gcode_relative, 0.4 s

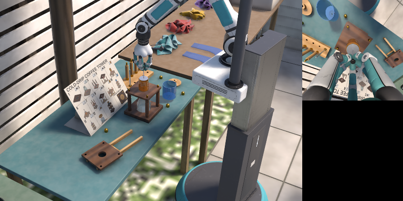R 473 237 307, 0 0 -100, 24 97 0, 8, tips 0 -12 147, 13 -4 147, 8 10 146, -6 9 147, -11 -4 147. Base. Camera -779 1612 1438, 53 -61 -59, -75 -66 0

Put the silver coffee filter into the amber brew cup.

G91 G1 X-0.1 Y0.0 Z-12.4 A0.0 B0.0 C0.0 S0.0
